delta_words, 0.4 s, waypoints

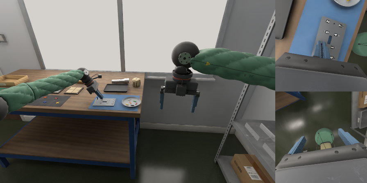R 158 320 462, 0 100 0, 98 0 -19, 110. L -267 520 883, 50 87 3, 5 0 -100, 4. Camera 551, 0 47 88, 100 0 0

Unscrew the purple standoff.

R right 2 away 1 tipaway 0 L right 1 near 2 ccw 38 close 4
